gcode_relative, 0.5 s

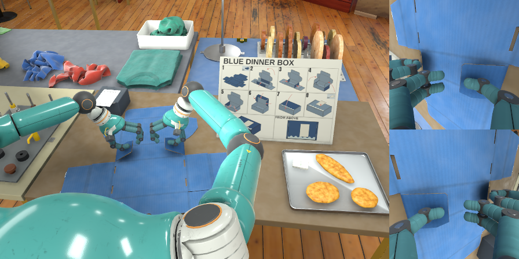R 592 -33 47, -10 51 -86, -17 84 52, 32, tips 0 -25 129, 12 24 131, -12 24 131. L 575 65 49, 10 -52 -85, -15 84 -53, 32, tips 0 25 129, 12 -24 130, -12 -24 130. Base. Camera -206 -256 805, 75 10 -65, 9 -99 -5

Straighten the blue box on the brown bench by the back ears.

T1 G91 G1 X9.9 Y-54.8 Z10.5 A-19.6 B-3.9 C0.7 S32.4
T2 G91 G1 X-10.1 Y54.0 Z10.4 A19.6 B3.4 C0.6 S31.7
